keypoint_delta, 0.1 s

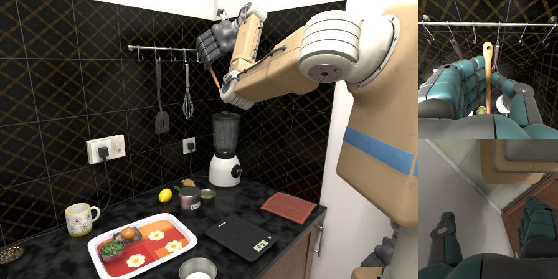R 653 763 745, 0 100 0, -100 0 -1, 156, tips 0 -96 181, 43 93 184, 14 93 184, -14 93 184, -43 93 184. L -10 -33 1168, -64 54 55, 65 1 76, 6, tips 0 17 179, 43 -15 183, 14 -15 183, -14 -15 183, -43 -15 183. Camera 1451, 0 28 96, 100 0 0

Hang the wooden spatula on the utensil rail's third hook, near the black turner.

R500500500500500500500500500t500500500i500500500m500500500r500500500l500500500 L500500500496500495504500505t500481492i500510496m500510496r500510496l500510496
